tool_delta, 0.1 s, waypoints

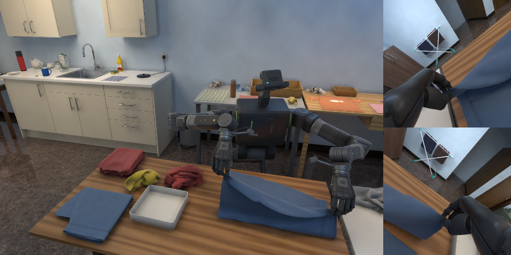R 130 632 890, -4 99 -13, -27 -14 -95, 0, tips 25 48 121, 24 62 127, 5 46 120, -12 50 122, -28 53 109. L 546 728 767, -4 99 -13, 29 14 95, 1, tips 18 -44 122, 24 -60 126, 5 -59 125, -12 -53 122, -28 -55 109. Base. Camera 843, -1 42 91, 100 2 0

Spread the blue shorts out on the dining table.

R500501499500500500500t496526484i495475489m500500500r500500500l500501500 L501499498500500500499t502472485i496520491m500511495r500499500l500500500 B500500500
